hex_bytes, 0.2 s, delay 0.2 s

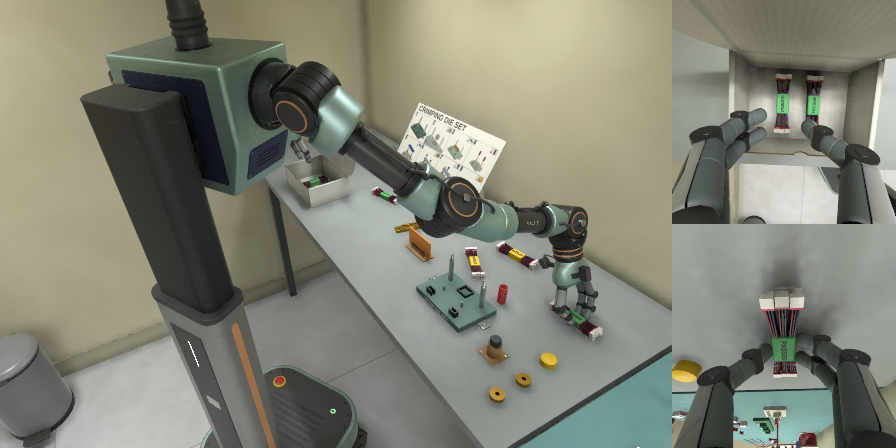R 485 794 718, 17 93 -31, 88 0 48, 23, tips 0 -20 145, 12 20 146, -12 19 147. L -175 686 1454, 26 96 13, 45 0 -89, 38, tips 0 28 145, 12 -27 147, -12 -27 146. Base. Camera 815, -5 56 83, 100 9 0

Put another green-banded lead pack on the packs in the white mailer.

7DC8077A9800800800F448008957C58007BB7E48007977D7800800800800800800B36800800800800800800800800800800800800
